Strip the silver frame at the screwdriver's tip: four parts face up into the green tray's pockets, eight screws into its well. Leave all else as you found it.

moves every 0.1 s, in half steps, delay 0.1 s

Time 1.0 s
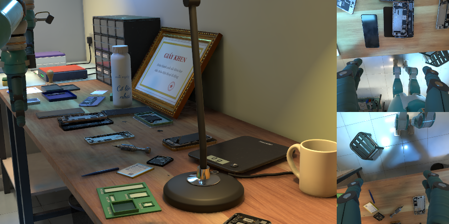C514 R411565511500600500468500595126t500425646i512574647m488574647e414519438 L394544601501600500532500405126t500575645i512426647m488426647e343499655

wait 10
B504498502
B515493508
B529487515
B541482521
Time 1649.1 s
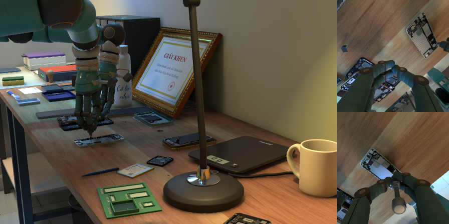C514 R445584550500600500469500405003t500491645i512509646m488513645e446504478 L447583587480595477467471410000t500506645i512496646m488497646e385523614

hold
hold
hold
hold
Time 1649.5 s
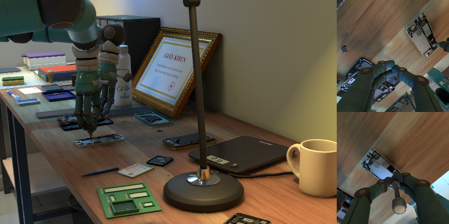C514 R445584550500600500469500405003t500491645i512509646m488513645e446504478 L447583587480595477467471410000t500506645i512496646m488497646e385523614

hold
hold
hold
hold
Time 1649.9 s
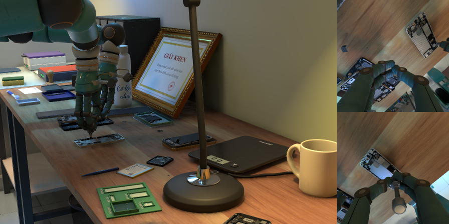C514 R445584550500600500469500405003t500491645i512509646m488513645e446504478 L447583587480595477467471410000t500506645i512496646m488497646e385523614

R500504500
R500502500
R500500500
R500498500
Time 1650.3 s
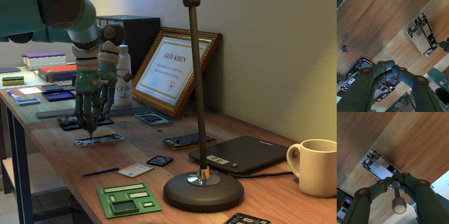C514 R445584550500600500469500405003t500491645i512509646m488513645e446504478 L447583587480595477467471410000t500506645i512496646m488497646e385523614

R500496500t500518490i500492496m500479490
R500492500t500514493i500495498m500482492
R500490500
R500490498500506500500
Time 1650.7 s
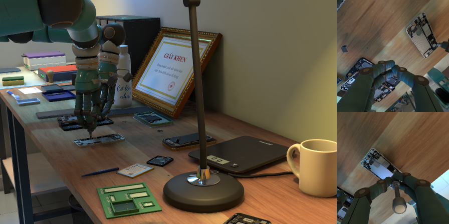C514 R445583550500600500469500405004t500490645i512509646m488513646e446503478 L447583587480595477467471410000t500506645i512496646m488497646e385523614

R500494498500542500500
R499498496500580500500e498488500
R499500496500600500500
R499498496500602500500t500517492i500493497m500481491
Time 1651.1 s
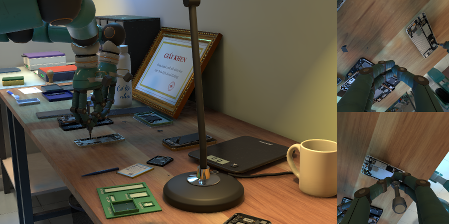C514 R445582549500600500428500431004t500490645i512509646m488513646e446501478 L447583587480595477467471410000t500506645i512496646m488497646e385523614

R499500496500602500500t500519490i500491496m500479490e499492496
R500500498500604500500t500521488i500489495m500478489
R498500498500604500500t500521489
R496498499502604500500e498490500
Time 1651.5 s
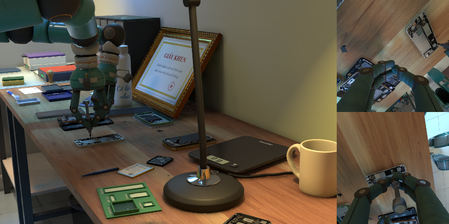C514 R444582548500600499400500499003t500491645i512509646m488513645e446500478 L447583587480595477467471410000t500506645i512496646m488497646e385523614

R496500499502604500500t500520489
R496500499500602500500e497488507
R496502501500602500500
R496498503500604500500
